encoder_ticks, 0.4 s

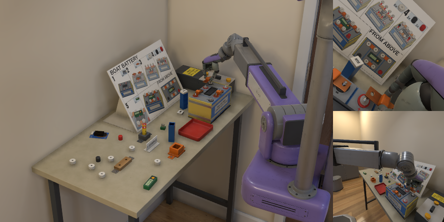R joints 56 90 197 32 -65 -56, 553 -557 149, 4 0 -100, 99 -12 4, 0, tips 16 35 121, 15 66 122, 7 33 70, -8 29 64, -17 31 57. Torso joints 697. Base. Camera -220 1504 1245, 37 -78 -50, -90 -44 0
2680,3071,197,2407,1304,1413,0,16,35,121,15,66,122,7,33,70,-8,29,64,-17,31,57,697,0,0,2048

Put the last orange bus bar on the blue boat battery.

2680,3067,199,2405,1302,1406,0,16,47,117,17,55,120,7,33,70,-9,29,62,-16,31,58,697,0,0,2048
